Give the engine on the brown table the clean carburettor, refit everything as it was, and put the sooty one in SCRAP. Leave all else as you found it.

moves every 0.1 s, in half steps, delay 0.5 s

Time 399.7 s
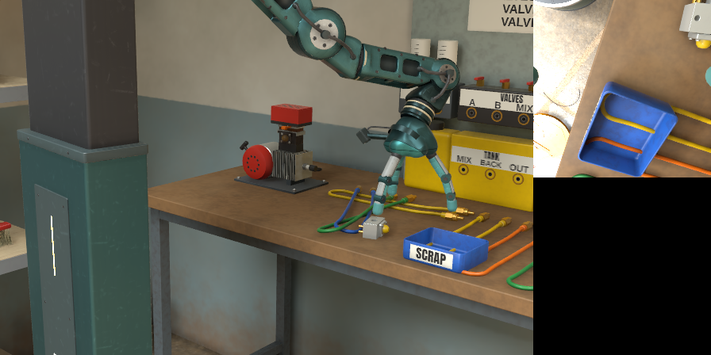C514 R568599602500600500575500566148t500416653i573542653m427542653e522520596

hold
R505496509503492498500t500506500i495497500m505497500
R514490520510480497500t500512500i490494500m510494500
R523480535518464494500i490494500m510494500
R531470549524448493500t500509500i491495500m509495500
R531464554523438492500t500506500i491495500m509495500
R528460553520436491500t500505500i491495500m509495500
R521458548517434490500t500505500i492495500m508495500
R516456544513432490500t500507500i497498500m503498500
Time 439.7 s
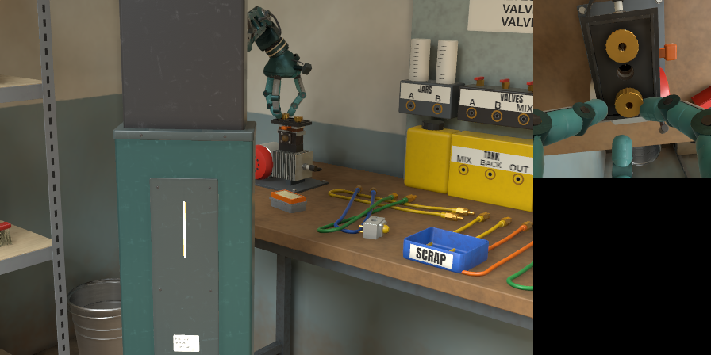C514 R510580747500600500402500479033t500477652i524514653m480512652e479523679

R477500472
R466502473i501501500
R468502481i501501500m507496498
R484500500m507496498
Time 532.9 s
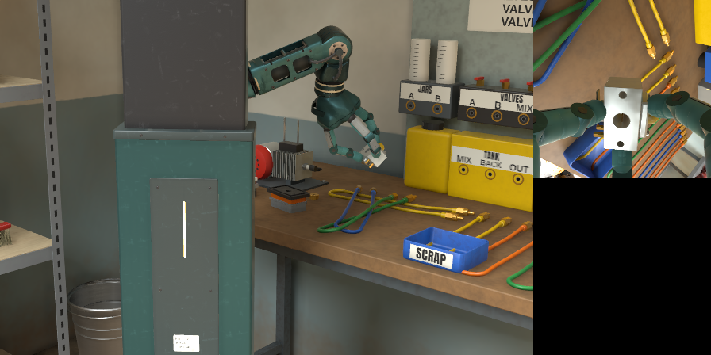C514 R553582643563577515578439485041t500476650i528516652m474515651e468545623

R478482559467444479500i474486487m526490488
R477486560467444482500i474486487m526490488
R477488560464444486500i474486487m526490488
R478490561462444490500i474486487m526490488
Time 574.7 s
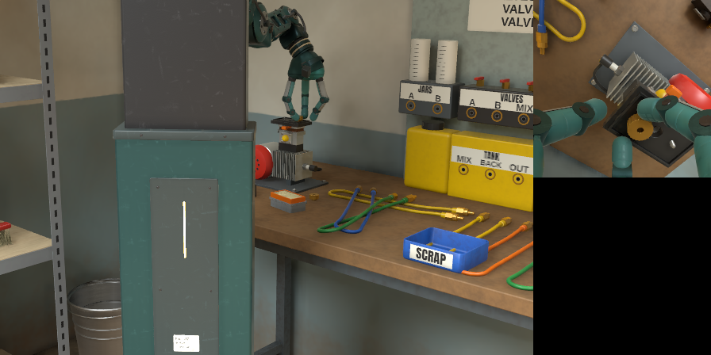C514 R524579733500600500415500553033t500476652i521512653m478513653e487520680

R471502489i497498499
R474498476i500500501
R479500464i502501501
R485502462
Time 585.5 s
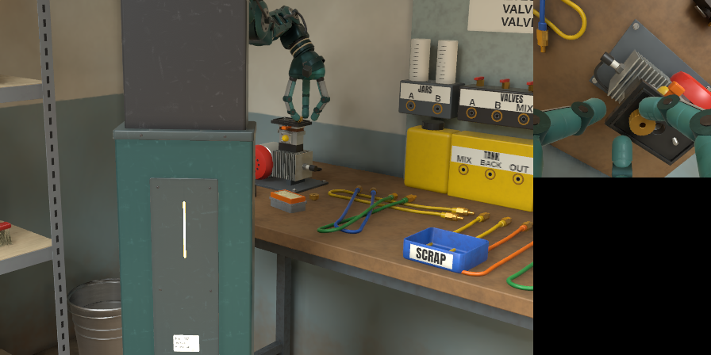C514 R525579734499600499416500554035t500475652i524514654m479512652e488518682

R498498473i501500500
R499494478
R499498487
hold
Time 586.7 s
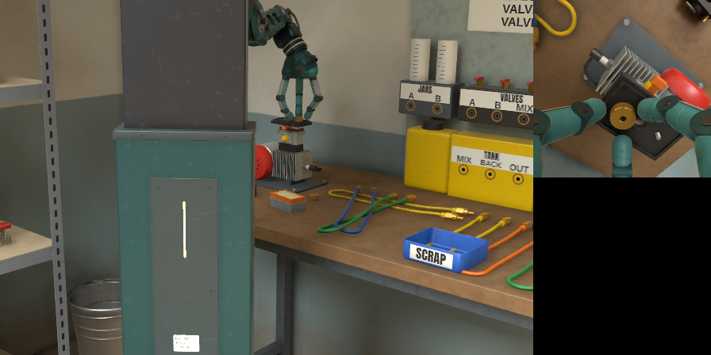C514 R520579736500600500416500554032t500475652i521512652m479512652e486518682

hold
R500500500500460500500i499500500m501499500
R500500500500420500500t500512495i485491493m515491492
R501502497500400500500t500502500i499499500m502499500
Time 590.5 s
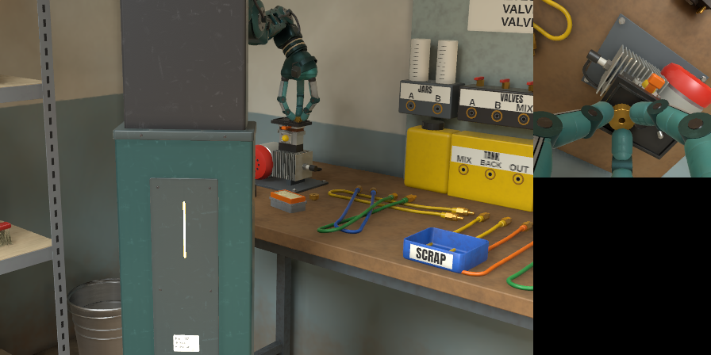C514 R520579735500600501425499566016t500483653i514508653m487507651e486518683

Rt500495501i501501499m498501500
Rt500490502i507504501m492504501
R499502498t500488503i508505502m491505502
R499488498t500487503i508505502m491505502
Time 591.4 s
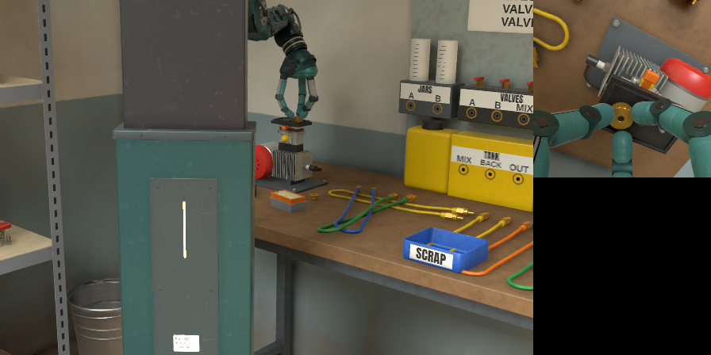C514 R520579735500600500429500570019t500483651i516509652m484509651e487514685

R523514411516506488500
R527538402506508494500
R524558410496508500500
R521578428486510508500
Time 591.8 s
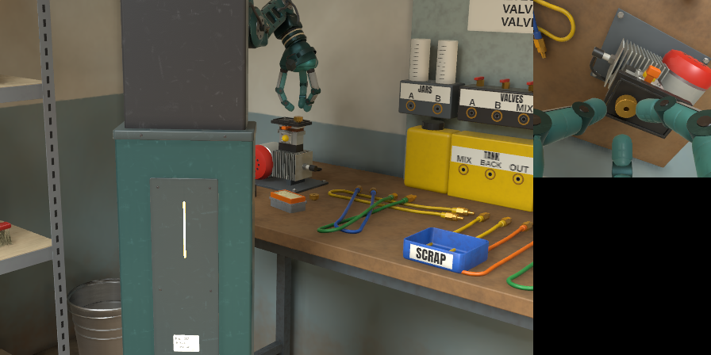C514 R521572733505599511429496570030t500476653i520511653m480512652e485522678

R516592444480510514500
R513600458480510514500
R510606469482508513500
R507606480486508508500
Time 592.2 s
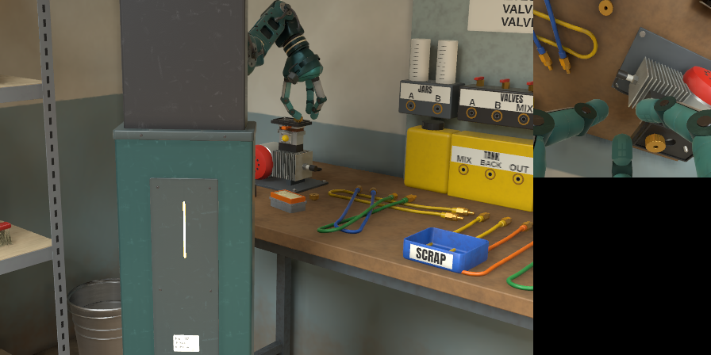C514 R525577715512597520432494573028t500478653i520511653m481511652e482535660

R503600489491506505500
R501580495495504503500
R501556497
R500528500
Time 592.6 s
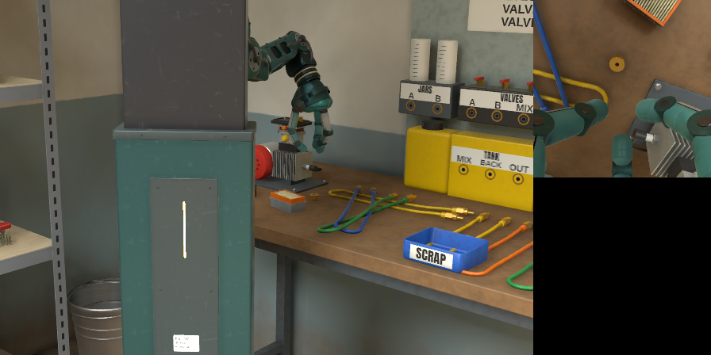C514 R528597703504600506437498578028t500478653i520511653m481511652e484537655

hold
hold
hold
R501510497
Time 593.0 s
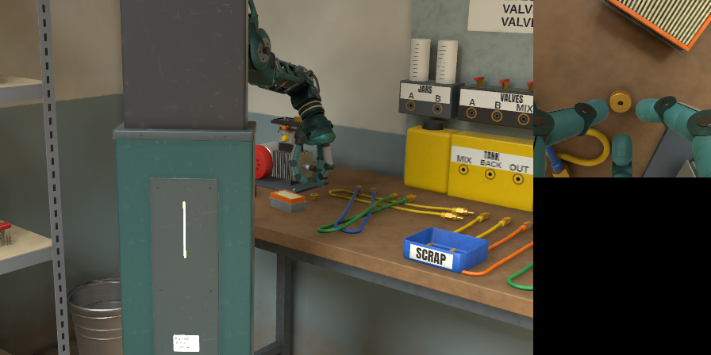C514 R529616701500600500440500580028t500478653i520511653m481511652e488533661

R501518497
R501524497
R502522499
hold
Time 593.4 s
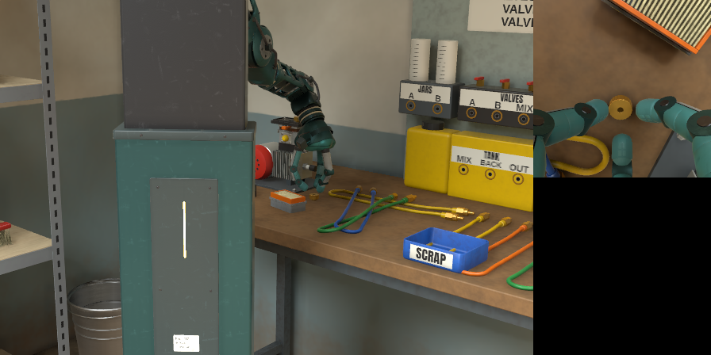C514 R529618701500600500440500580028t500478653i520511653m481511652e490531663

R500504500
hold
hold
Rt500503500i497499500m502499500
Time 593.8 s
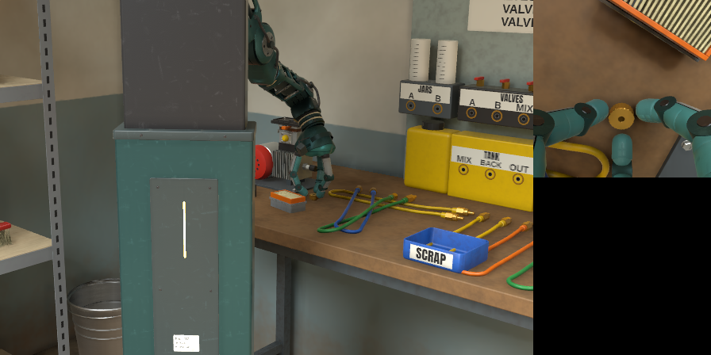C514 R529622701500600500440500580028t500478653i520511653m481511652e491530665

Rt500505500i496497500m504498500
Rt500505500
Rt500505500i495497500m504498500
Ri495497500m501500500
Rt500502499i499499499m501499499
Rt500505497i494497496m507496496
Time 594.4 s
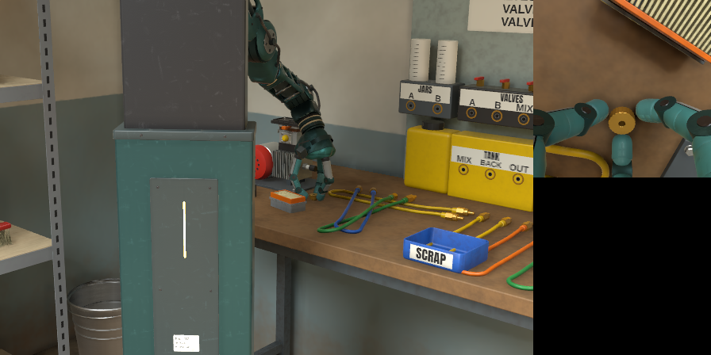C514 R529623701500600500440500580028t500478653i519511653m481511652e492529667

Rt500509496i489494494m512493494
Rt500508496i490494495m511494495
hold
hold
R500488500t500508497i490494495
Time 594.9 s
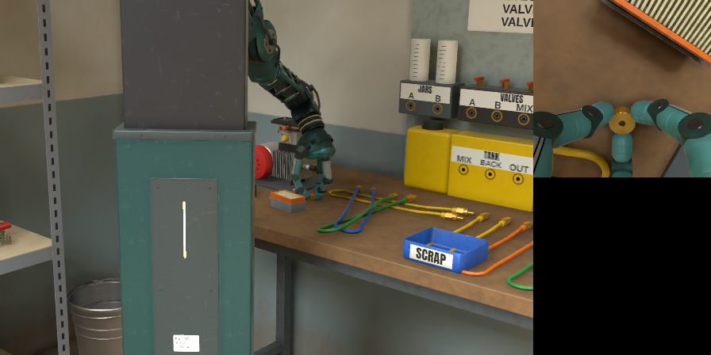C514 R529623701500600500440500580020t500483653i515509653m483510653e492529667

R500472500m511494495
R499448503501492502500t500508496
R499428503501482502500t500509496i488494494m512493494
R497412506500462500500t500510495i487493493m513492493
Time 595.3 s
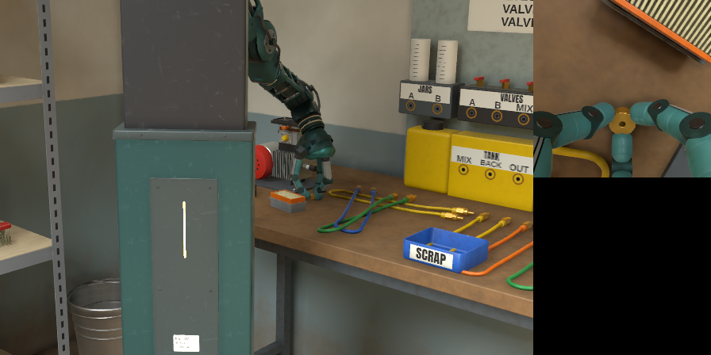C514 R529623701500600500440500580018t500484652i515508652m484509652e492529667

R494406510500440500500i487493493m514492493
R491408517500428500500t500510495i487493493
R490412522499424498500i487493493
R487418533499424498500
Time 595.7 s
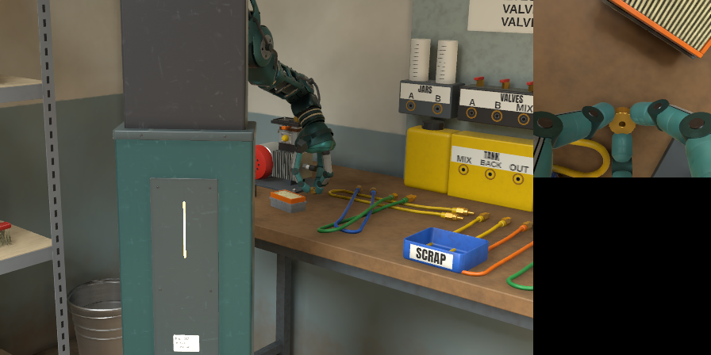C514 R529619701500600500440500580018t500484652i514508652m484509652e489532662

R484422541500422500500
R480428549500422500500
R477436557500424500500
R473448566500424500500
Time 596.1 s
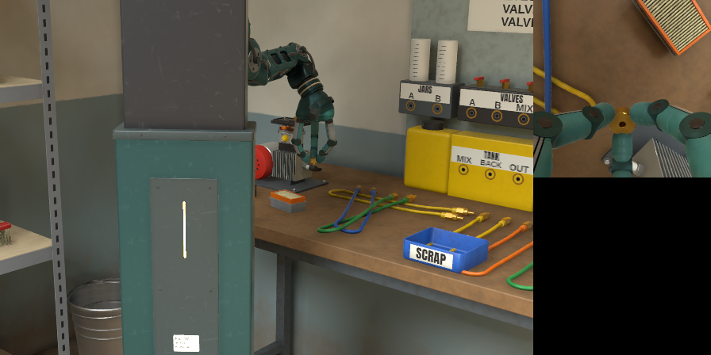C514 R528598703499600501414499551017t500484652i514508652m485509652e483538653

R470458573500424500500
R468468576500426500500
R465478580501426502500
R465492580501434502500
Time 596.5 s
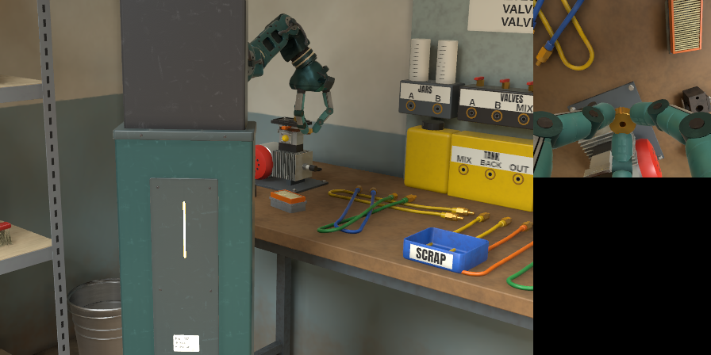C514 R525582711500600500400500498017t500484652i514508652m485509652e480539652

R466506577503448501500
R476524558503468501500
R487536530500484500500
R496530509
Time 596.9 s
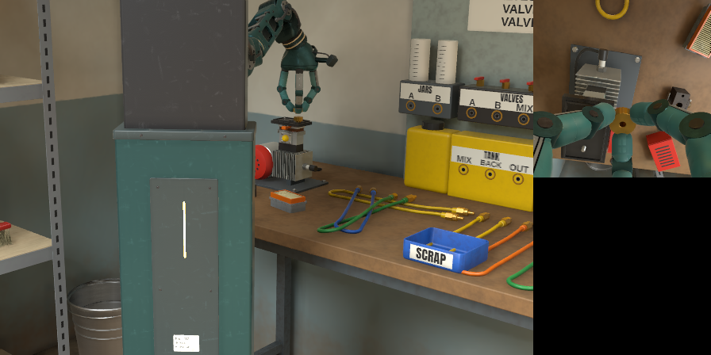C514 R519572726500600499416500446017t500484652i514508652m485509652e481536659

hold
hold
hold
hold
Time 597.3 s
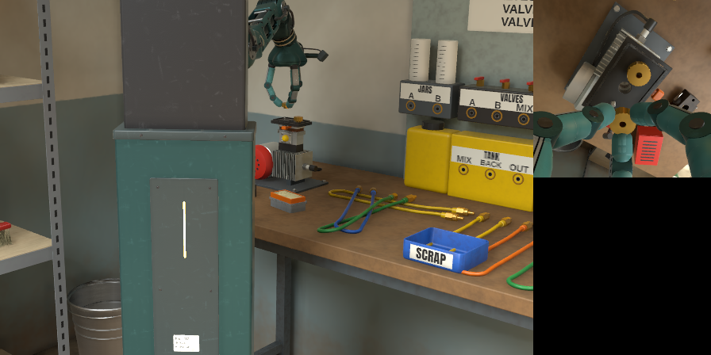C514 R512573741500600500443500418017t500484652i514508652m485509652e482532666

hold
R500502500i486493493
R501502502
hold
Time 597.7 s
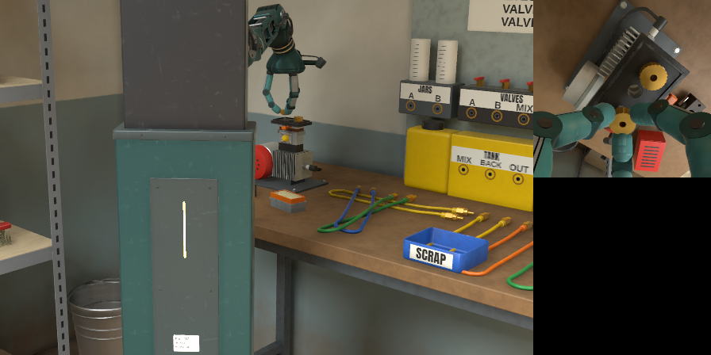C514 R511577742500600499444499417017t500484652i514508652m485509652e481532667

Ri486493493
Ri486494493
Ri486494493
R500500500i486494493
R500502500i486494493
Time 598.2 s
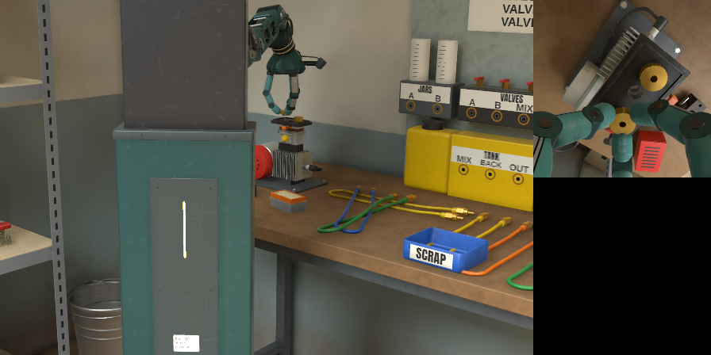C514 R512577743500600499444500417017t500484652i514508652m484509652e481532667

R502504499503500501500i486494493
R502506499i486494493
R500506500500500500500i486494493
R501506502i486494493
R501506502500518500500i486494493
R500506500500560500500i486494493
R499502498500596500500t500509496i486494493
R500500500499612498500i486494493m515492492
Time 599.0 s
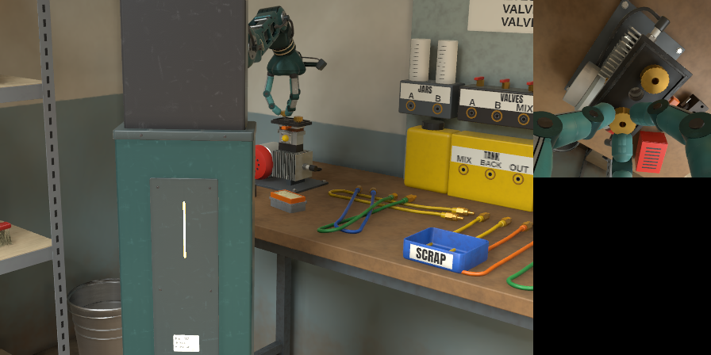C514 R512578743500600501444500417017t500484652i514508652m484509652e481532666

R498500501497616499500i486494493
R499498503500616500500i486494493
R501500502500614500500i486494493
R501498502500612500500i486494493
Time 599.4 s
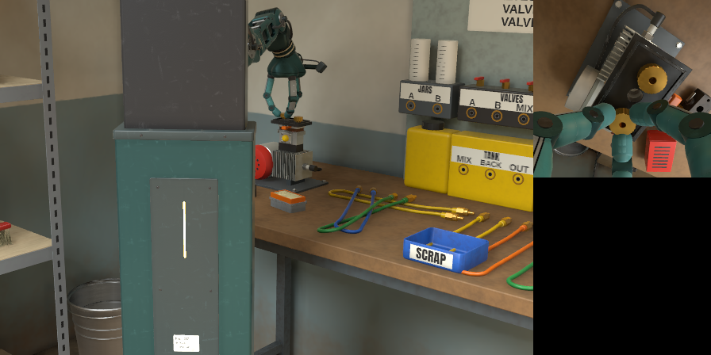C514 R512580743499600500430500429017t500484652i514508652m484509652e481531668

R501498502500596500500i486494492
R502498503498556501500i485494492m515492492
R502498503498520501500i485494492
Ri485494492
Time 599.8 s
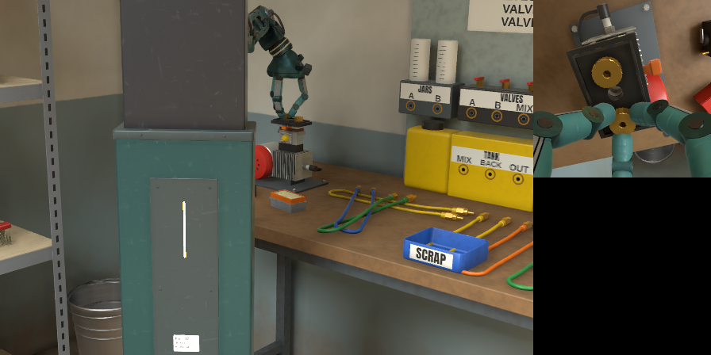C514 R512580743499600500400499503017t500484652i514508652m484509652e480523679

Ri485494492
Rt500506497i490496495m510495495
Rt500501499i498499499m502499499
Rt500499500i501500500m499500500
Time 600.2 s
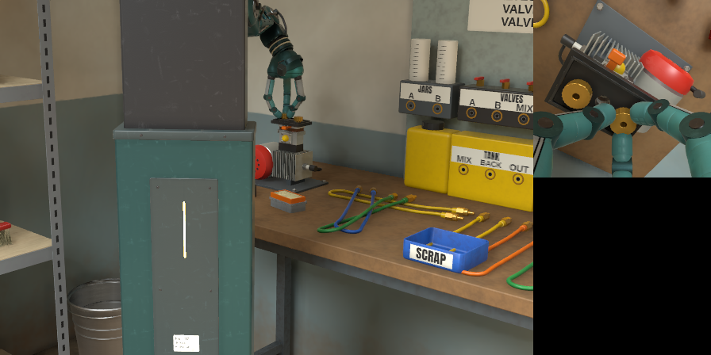C514 R512580742500600500422500562017t500485652i515508652m485509652e483510690

Rt500499500i501501500m499501500
R501500502t500498500i501501500m498501500
Rt500497500i501501500m498501500
Rt500494500i504502499m496502500
Ri504502499
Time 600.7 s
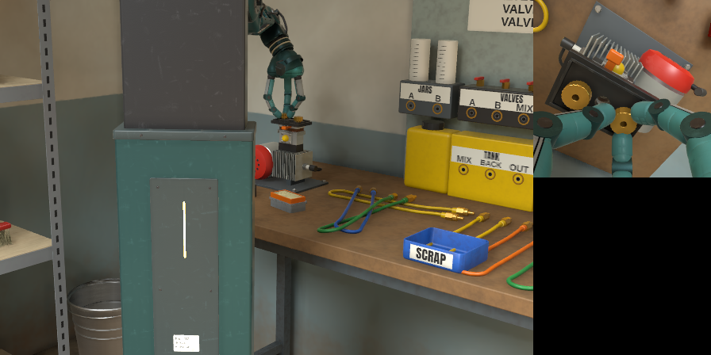C514 R512579742500600499423501563019t500484652i516509652m484509652e483509691

Rt500496500
Ri501501500
R499500498500490500500
R497500499500460500500
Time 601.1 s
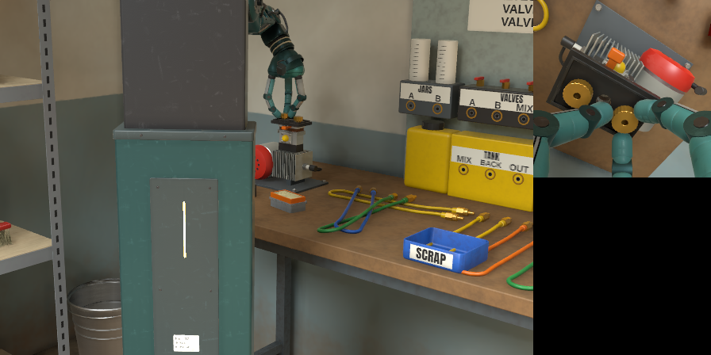C514 R512579743500600500423500563024t500481652i518510653m482510652e483509691

R496498500500432500500
R497498499500420500500
R500500500502418499500
R500500500502418499500
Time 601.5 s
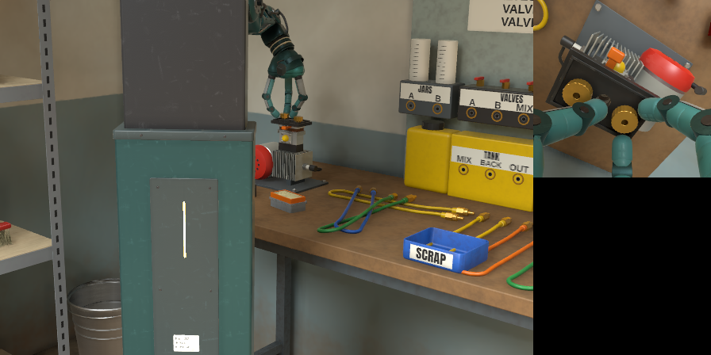C514 R512579743500600500422500563032t500476652i521512652m479512652e483509691

R502500499500426500500
R502500499500458500500
R500500500500486500500
R500500500
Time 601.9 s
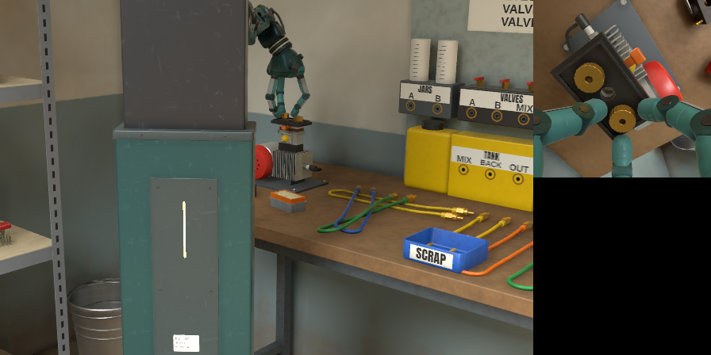C514 R511579743500600500402500520032t500476652i521512652m479512652e480518683

hold
R504500500
R521500504
R529502511
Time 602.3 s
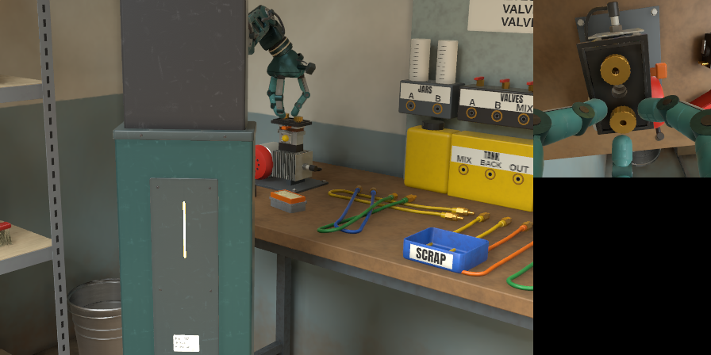C514 R512579743500600500402500479032t500476652i521512652m479512652e479526675

R514500520
R490500522
R472498519
R462500510
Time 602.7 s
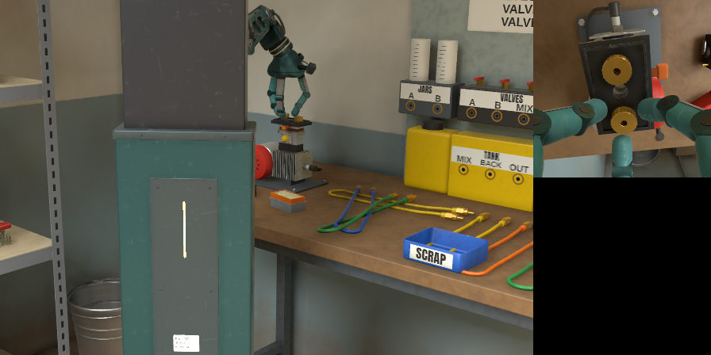C514 R512579743500600500402500479032t500476652i521512652m479512652e479526675

R462500501i493496498
R468500488i491495498
R481502474i495497499
R494500466i499500500
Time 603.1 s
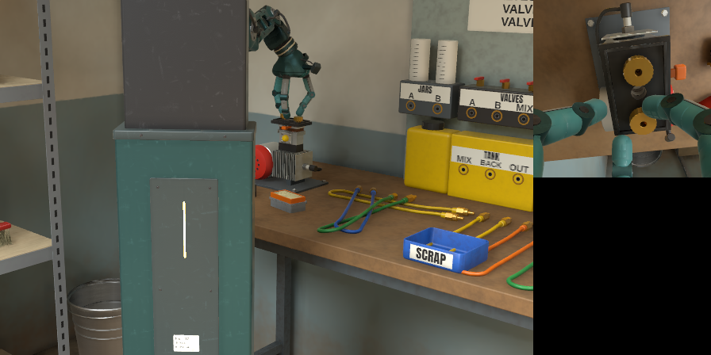C514 R515579746500600499402500479035t500476652i526515654m479512652e481523678

R508502461t500502500
R517504461
R522502474t500508498i501501500
R527500491t500504499
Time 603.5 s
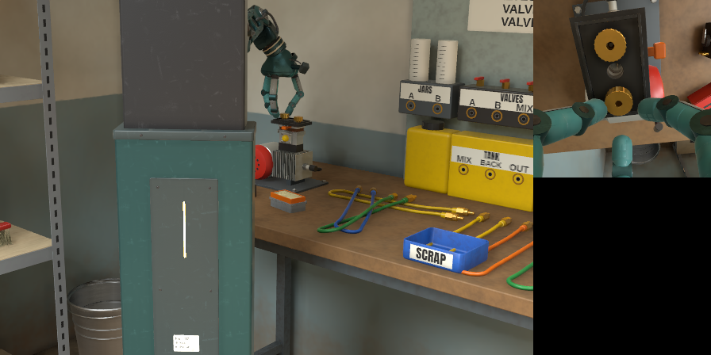C514 R507579745500600500402500479032t500475652i520512652m479512652e478525677

R531500510t500501499
R531500522t500499500
R527500531
R515502530m507496498
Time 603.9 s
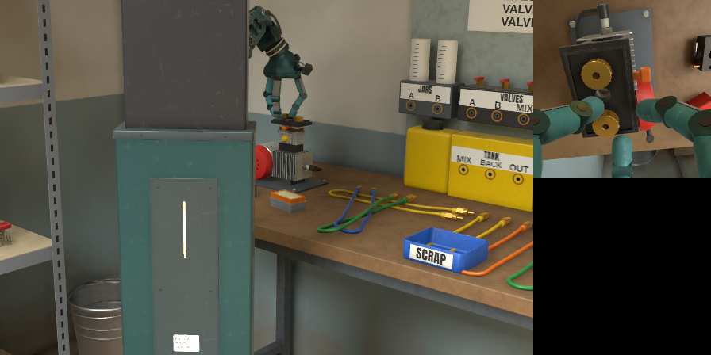C514 R510579739500600500402500479032t500475653i520512652m479512652e478529672

R498500529
R480498525502500499500m501499499
R469498518
R459498510m499501500
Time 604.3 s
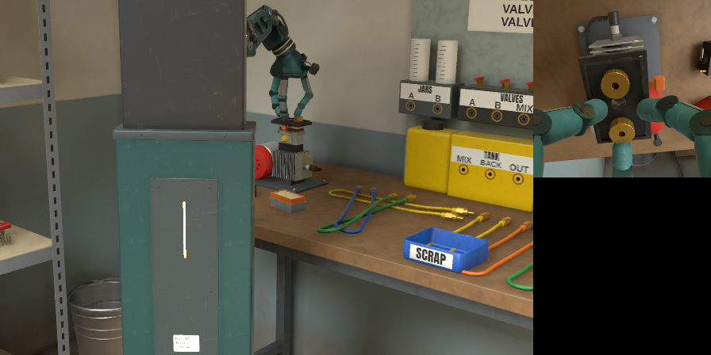C514 R514579741500600500402500478035t500476652i521512652m474515654e480527673

R461500500i493496498
R470502487i492496498
R484502472i497498499
R498500464i499500500
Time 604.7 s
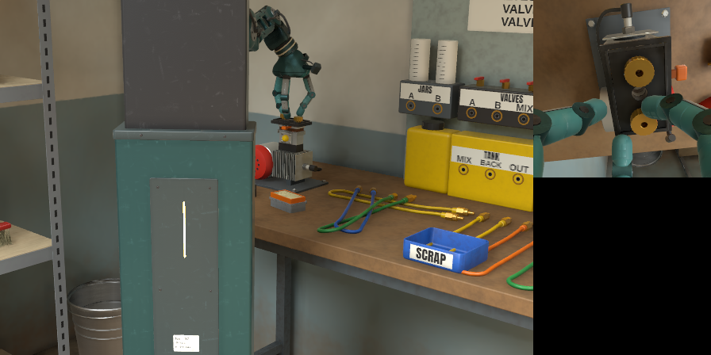C514 R515579746500600500402500479035t500476652i526515654m480512652e481523678

R509502460i501501500
R516502463t500507498
R524500477t500508498
R529500495t500503499
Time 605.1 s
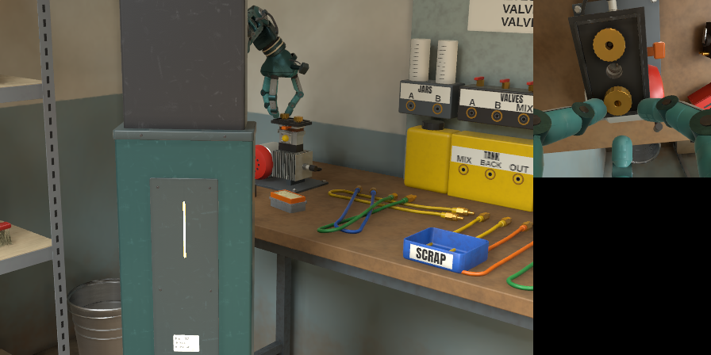C514 R507579745500600501402501479032t500475653i520512652m479512652e478525677

R532502512t500499500
R532500523m502499500
R524500530m505497499
R512502532m508496498
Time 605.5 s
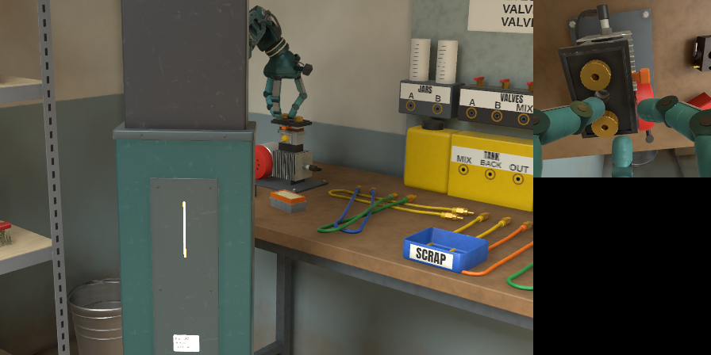C514 R510579739500600501402500479032t500475652i521512652m479512652e478529671

R494500529
R479498524m501499499
R467498514m499500500
R459498510
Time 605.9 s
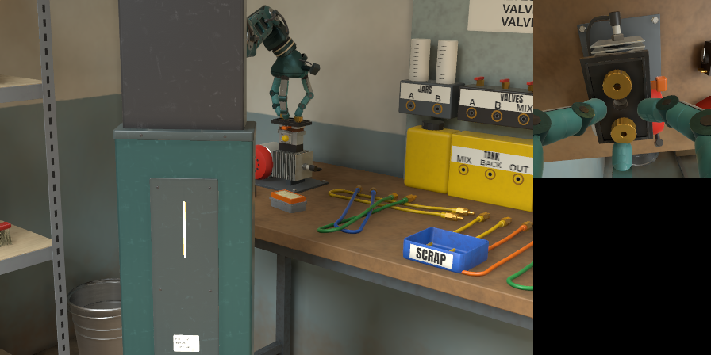C514 R515579741500600500402500478036t500476652i521512652m474515654e480527673

R462500499i493496499
R471500486i493496498
R486502471i497498499
R500500463i500500499
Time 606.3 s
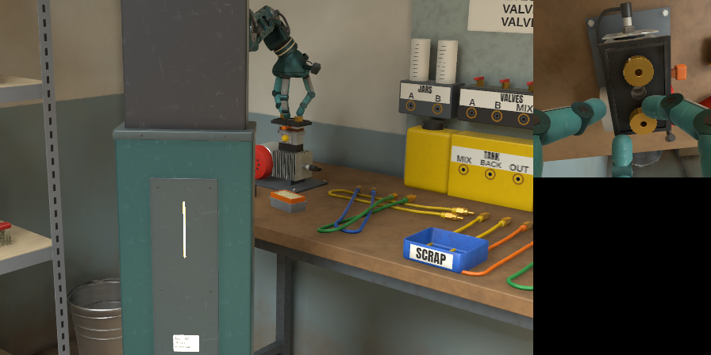C514 R514579746500600500402500479035t500475652i526515653m480511652e481523678

R511502459t500504499i501501500
R517504465t500507499
R524502482t500508499
R530500499t500503500
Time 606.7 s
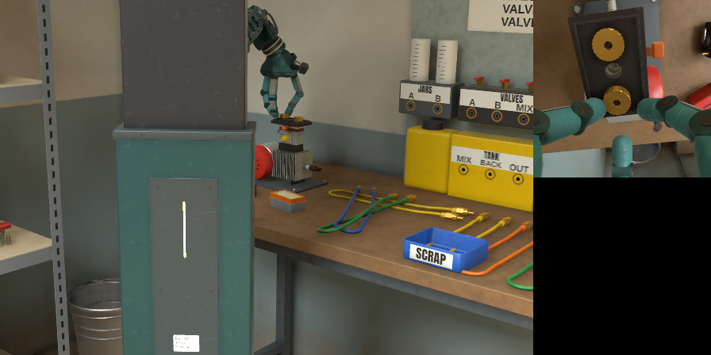C514 R507579745500600501402501479033t500474653i520512652m479512652e478525676

R533500513t500500499
R532500523t500498500m502499500
R524500530m506497499
R509500532m508496498
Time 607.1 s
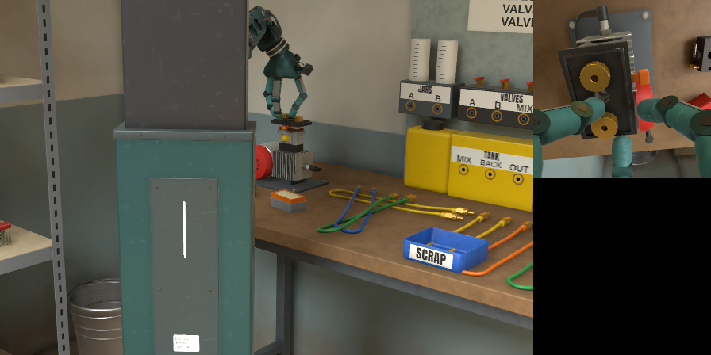C514 R510579738500600501402500479032t500475653i521512652m479512652e478529671

R491498528
R476498523m501500500
R465498515
R458500508
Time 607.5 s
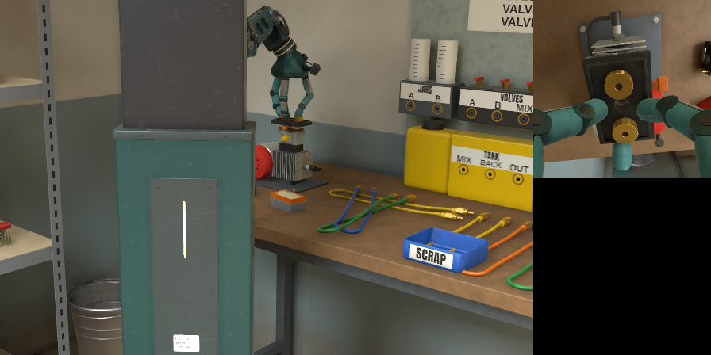C514 R515579741500600500402500478035t500476652i521512652m474515654e481527673

R464502498i493496499
R474502483i493496499
R488500470i498499500
R500500463
